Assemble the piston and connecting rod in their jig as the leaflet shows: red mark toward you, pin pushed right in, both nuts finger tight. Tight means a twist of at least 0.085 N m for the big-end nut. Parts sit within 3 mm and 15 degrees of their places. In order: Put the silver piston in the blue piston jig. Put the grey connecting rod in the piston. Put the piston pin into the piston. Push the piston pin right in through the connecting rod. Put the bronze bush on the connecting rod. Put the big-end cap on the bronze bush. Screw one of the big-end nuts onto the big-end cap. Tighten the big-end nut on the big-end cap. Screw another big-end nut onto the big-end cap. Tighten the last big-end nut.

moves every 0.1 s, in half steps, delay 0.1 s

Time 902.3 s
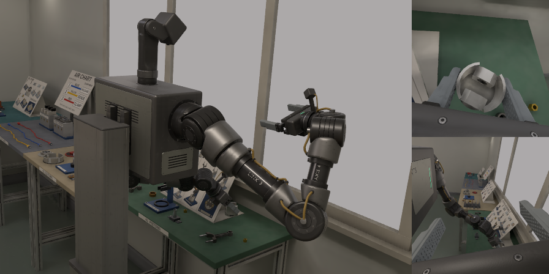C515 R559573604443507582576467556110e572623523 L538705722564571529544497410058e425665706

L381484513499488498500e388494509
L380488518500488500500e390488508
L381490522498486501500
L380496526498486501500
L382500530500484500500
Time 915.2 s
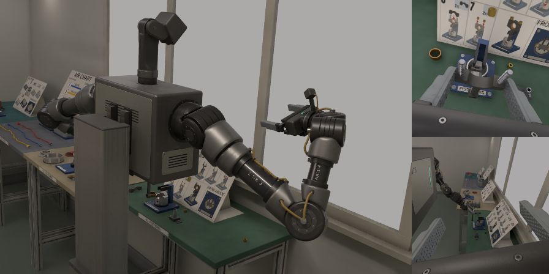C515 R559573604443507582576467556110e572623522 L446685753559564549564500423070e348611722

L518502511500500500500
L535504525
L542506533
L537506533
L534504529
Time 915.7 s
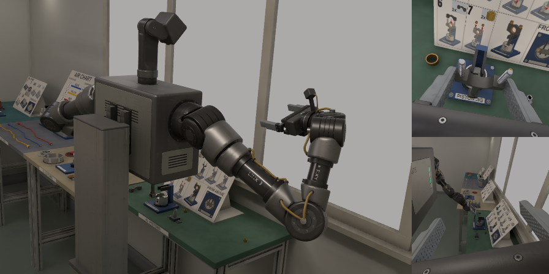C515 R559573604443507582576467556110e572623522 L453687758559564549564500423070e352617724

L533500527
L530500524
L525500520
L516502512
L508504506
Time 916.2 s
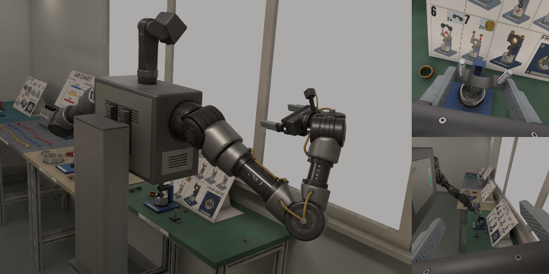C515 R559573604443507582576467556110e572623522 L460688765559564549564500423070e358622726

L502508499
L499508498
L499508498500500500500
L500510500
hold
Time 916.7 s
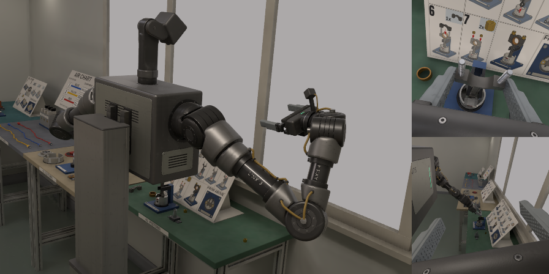C515 R559573604443507582576467556110e572623522 L461690765558564549564500423070e358624725

hold
hold
hold
L499510498
L499522498
L500522500
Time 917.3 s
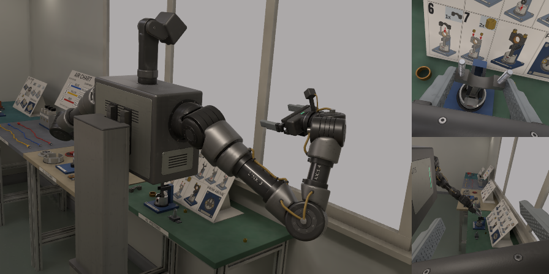C515 R559573604443507582576467556110e572623522 L461691765558565549564500423070e359625725

L500514500500500500519
L500508500
L499504498
hold
hold
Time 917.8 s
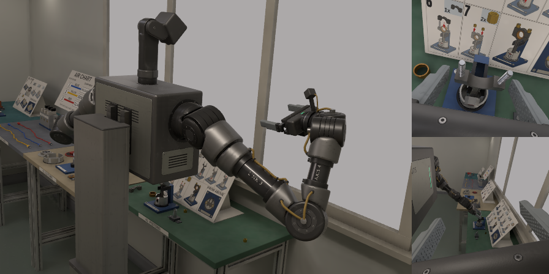C515 R559573604443507582576467556110e572623522 L461695765558564549564500423089e359627723

hold
hold
hold
L488486489
L478476477
L476476457498502499500
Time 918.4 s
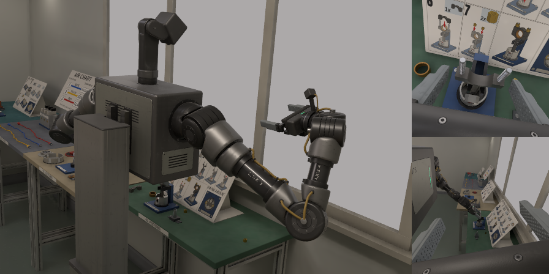C515 R559573604443507582576467556110e572623522 L459693763558565549564500423089e357624723

L486490440497504497460
L505510425497504497460
L524530415498504499460
L539542415500506500461
L545544420502506499500
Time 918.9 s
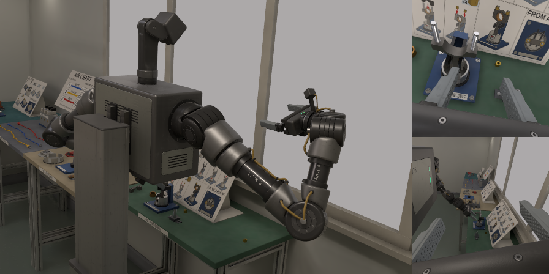C515 R559573604443507582576467556110e572623522 L461696744561565546561498421047e356633713

L546550423502506499500
L543554428502506501500
L538550440
L529542458502502501500
L516526476
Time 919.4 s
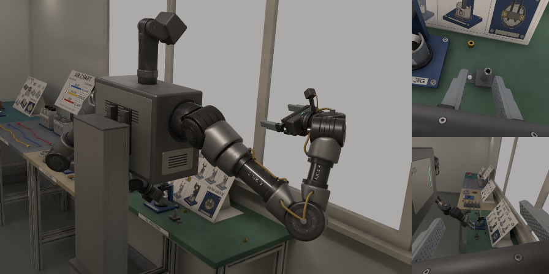C515 R559573604443507582576467556110e572623522 L471709728562564545558500419037e364650695

hold
hold
hold
hold
L518516511
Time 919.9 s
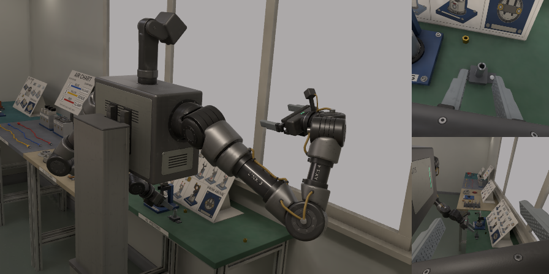C515 R559573604443507582576467556110e572623522 L472710727562564545558500419037e365652694

L534532521
L539536524
L529528518
L516516510
L505506503
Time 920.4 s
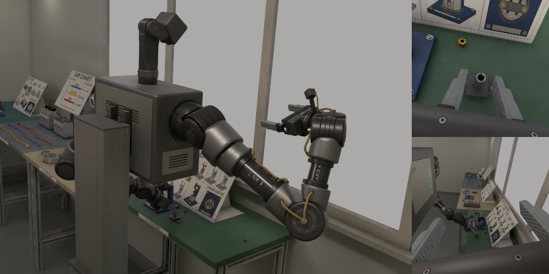C515 R559573604443507582576467556110e572623522 L479717732562564545558500419037e373656696

L500500500
L500500500500500500463
hold
hold
hold
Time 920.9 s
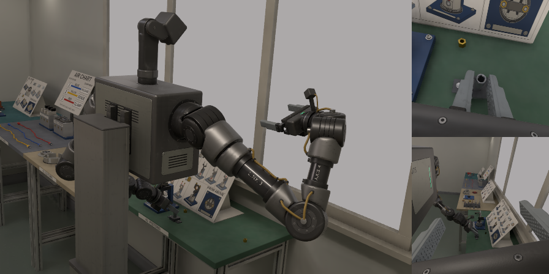C515 R559573604443507582576467556110e572623522 L479717732562564545558500419014e373656696

hold
hold
hold
hold
L500488500
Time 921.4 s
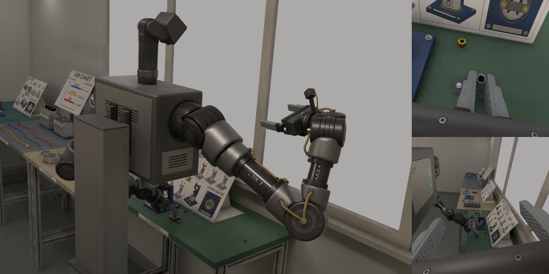C515 R559573604443507582576467556110e572623522 L479717732562564545558500419013e373656696

L500476500
L500466500
L500466500495496497500
L500476500473474481500
L500490500450448465500
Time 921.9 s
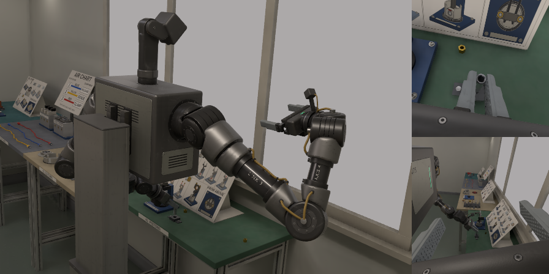C515 R559573604443507582576467556110e572623522 L479710732562564544563492423013e371655697

L500498500434434455500
L500500500431430452500
L500500500431430452500
L500500500432430454500
L501498502434430453500
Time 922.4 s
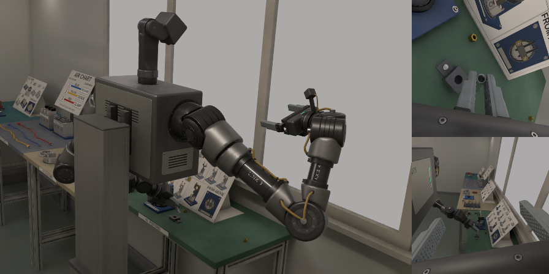C515 R559573604443507582576467556110e572623522 L479710732563565544574434492013e372658688

L500500500434430453500
L500500500431430452500
L500500500431430452500e515516452
L500500500432430454500
L499500498432430454500
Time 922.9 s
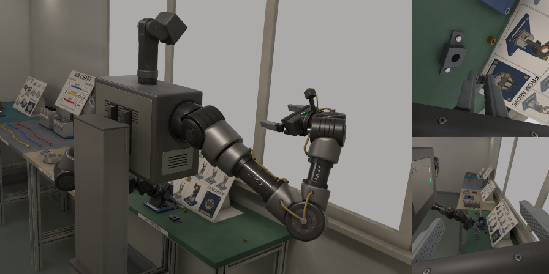C515 R559573604443507582576467556110e572623523 L479710732562565544524431568013e375662676

L500498500431430452500
L494496502434432455500
L474482510451450469500
L451472519468468483500
L425482527477476492500
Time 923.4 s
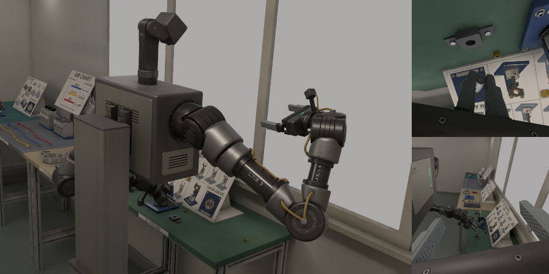C515 R559573604443507582576467556110e572623523 L475707733561566544466472590013e375662670

L411500531477476494500
L409520536476476497500
L414534541477474499500
L426542552477474499500
L436546557479474498500
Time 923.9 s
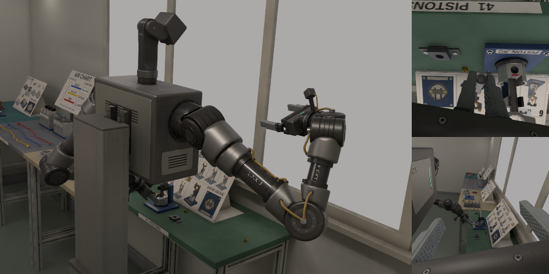C515 R559573604443507582576467556110e572623523 L453712743554573542446491584013e362654677

L453542558481478499500
L469532549485484500500
L484516530492490500500
L495506510
L498500501
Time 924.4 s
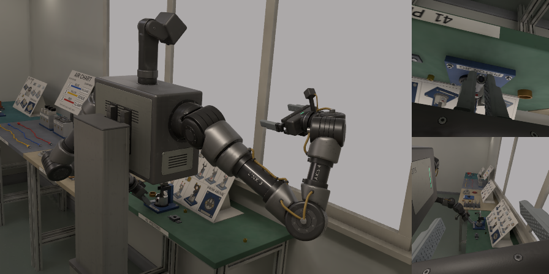C515 R559573604443507582576467556110e572623523 L446719753549577541436500577013e363653684

hold
hold
L507502504
L515502508
L517502509
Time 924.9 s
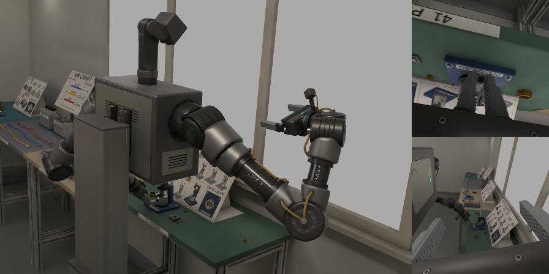C515 R559573604443507582576467556110e572623523 L447719754549577541436500577013e364654685

L516500510
L511500509
L509500510500498500500
L506500506
hold
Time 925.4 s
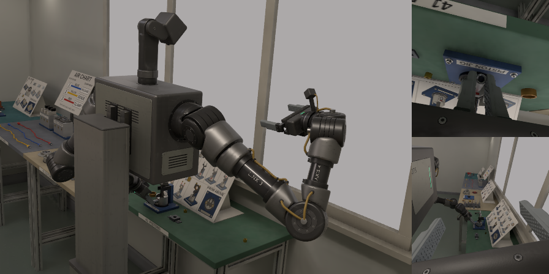C515 R559573604443507582576467556110e572623523 L450719756549577541436500577013e367655687

hold
L508500506
L517500514
L520498517
L517498516
L511498509
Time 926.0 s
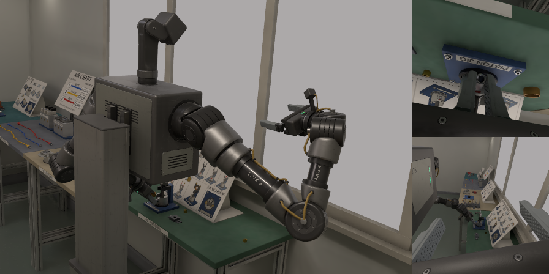C515 R559573604443507582576467556110e572623522 L452719758549577541436500576013e369656689

hold
hold
hold
hold
L500500500500500500510
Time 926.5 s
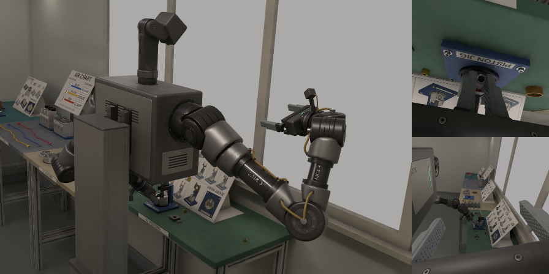C515 R559573604443507582576467556110e572623523 L454719759549577541436500576013e370657690

L500500500500500500509
hold
hold
L498500499
L489500493
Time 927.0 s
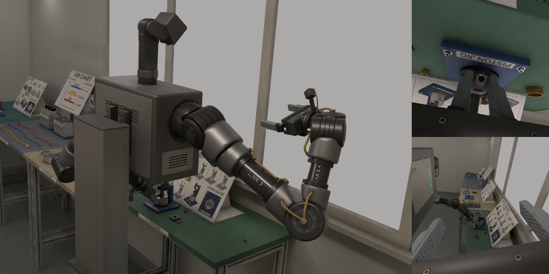C515 R559573604443507582576467556110e572623523 L454719759549577541436500576022e370656690

L483500486
L480500483
L483498484
L488498489
hold
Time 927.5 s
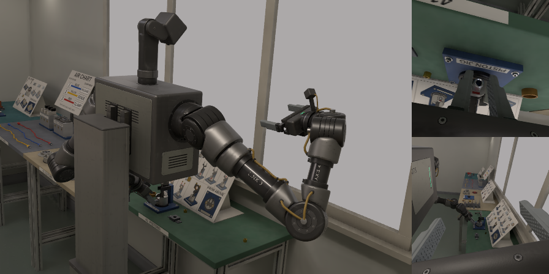C515 R559573604443507582576467556110e572623523 L450719756549577541436500576022e367655687

hold
L500502500500500500478
hold
L500500500
hold
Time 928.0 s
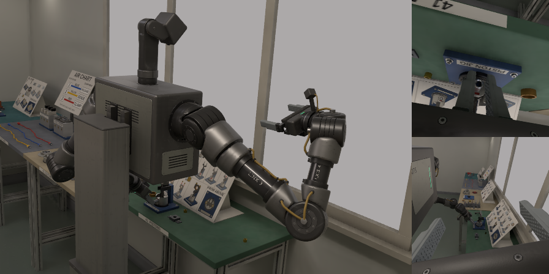C515 R559573604443507582576467556110e572623523 L450719756549577541436500576001e366655686

L501500502
L506500506
L512500511
L516500512
L516500512
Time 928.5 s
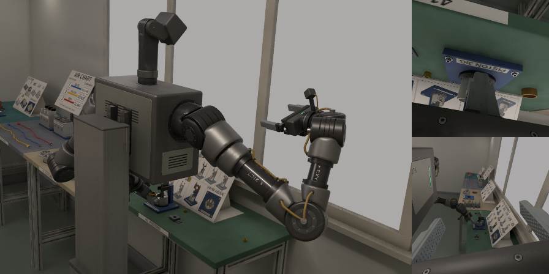C515 R559573604443507582576467556110e572623523 L451719757549577541436500576000e368656688

L514500512
L512500511
L509500510
L509500508
hold
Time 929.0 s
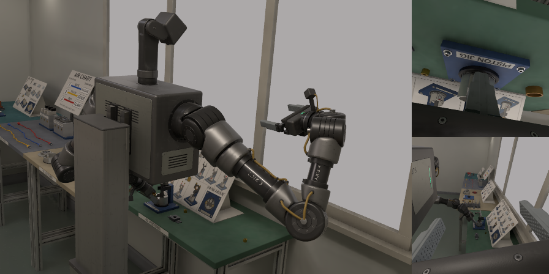C515 R559573604443507582576467556110e572623523 L454719760549577541436500576000e371657690

hold
hold
L483494484
L461488474501502502500
L445482492499510511500
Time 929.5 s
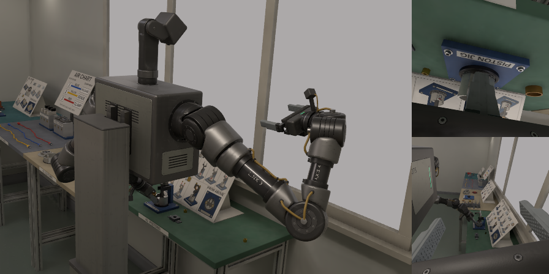C515 R559573604443507582576467556110e572623523 L451718757548577541436500577000e367655688

L443476526498520520518
L452474563496526526500
L464478588492528530500
L481482602490526530500
L493488600488524531500
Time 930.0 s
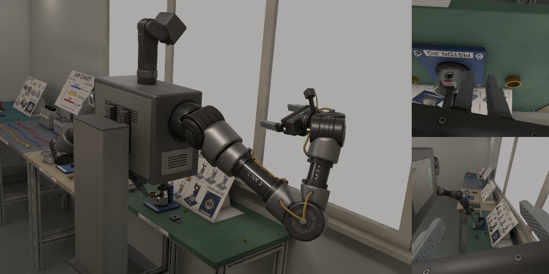C515 R559573604443507582576467556110e572623522 L441713772538588529454491588018e366642714

L505494591487524531500
L513498584487524531500
L520504573486524529500
L524508564486524529500
L527510554486524529500
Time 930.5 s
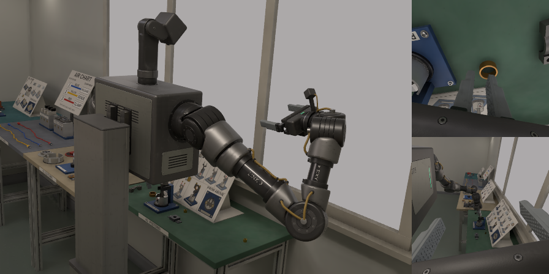C515 R559573604443507582576467556110e572623522 L443713791521597513474493596018e385636736

L525510542486522529500
L519508528489518526500
L511504515492514521500
L504502507495508512500
hold
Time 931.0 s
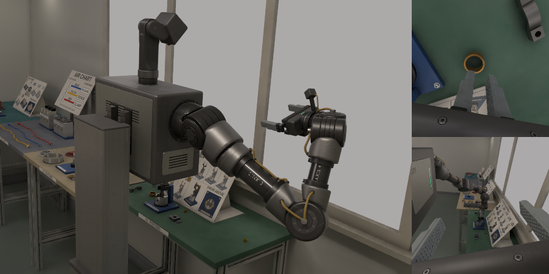C515 R559573604443507582576467556110e572623523 L448715799500600500491500600018e417626750

hold
hold
hold
L494524500
L487548500
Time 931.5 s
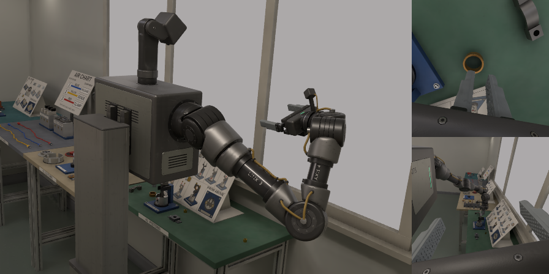C515 R559573604443507582576467556110e572623523 L447717800500600500491500600018e418627750

L489558499
L496548501500500500500
L500528500
hold
hold
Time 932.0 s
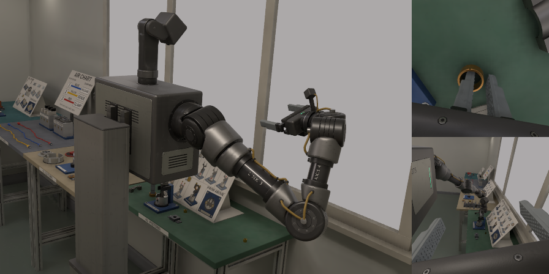C515 R559573604443507582576467556110e572623523 L446726799500600500491500600018e425628749

L498500501500500500482
hold
hold
hold
hold
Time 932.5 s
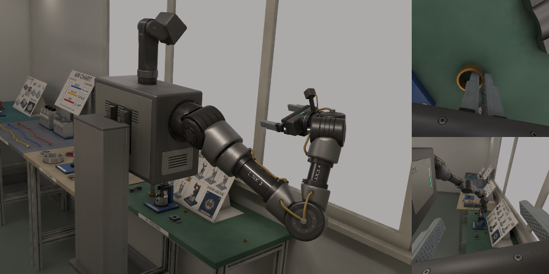C515 R559573604443507582576467556110e572623523 L446726800500600500491500600006e426627749

hold
L502476499502500499500
L501456502503502497500
L498458501512508490500
L500474500521512481500
L501482496527516477500
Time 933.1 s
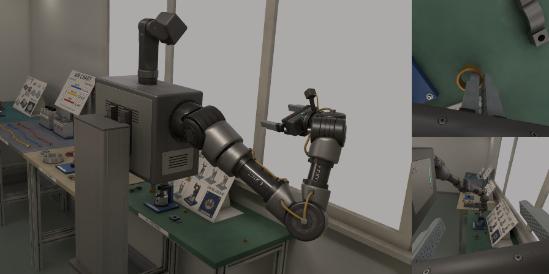C515 R559573604443507582576467556110e572623523 L446720800504600506494494600006e408631747

L502480493528518477500
L501478489531518478500e390514456
L500478485533516479500
L497476482534516481500
L494474481533518484500
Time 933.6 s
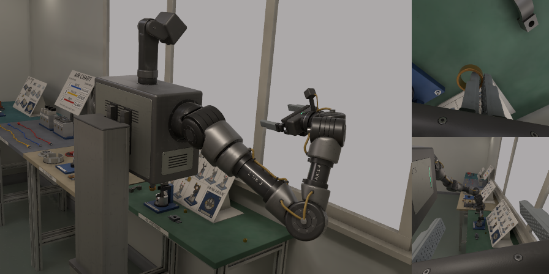C515 R559573604442507582576467556110e572623523 L446715798524592530505468595006e382633736

L492474480533518486500
L491476476536516487500
L489476472536516487500
L489476470536516487500
L488476468536516489500
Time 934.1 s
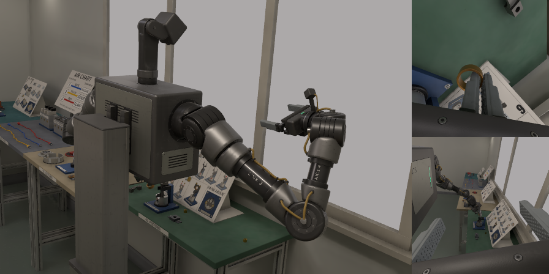C515 R559573604443507582576467556110e572623522 L444708792540577550513441580006e364629726

L488476466536516489500
L489476464536514489500
L490476461536514489500
L492476459538514488500
L495474457538514488500
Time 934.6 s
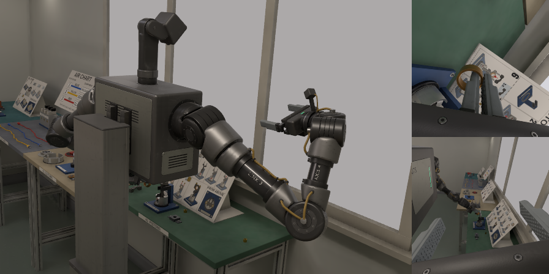C515 R559573604443507582576467556110e572623522 L442702782554555564516418556006e354631714

L501474454538514486500
L507472454536514487500
L515472454536516487500
L525468451535516485500
L537464449535516483500
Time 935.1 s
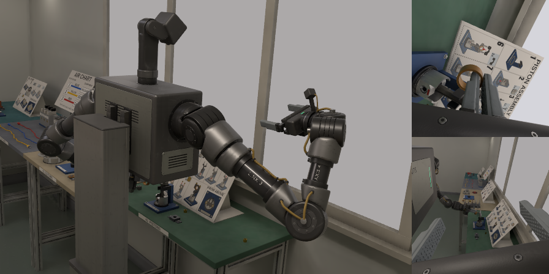C515 R559573604443507582576467556110e572623522 L443694771567527569512404525006e353637702

L545460449533514484500
L547462456529512485500
L544468466523512487500
L528480481
hold
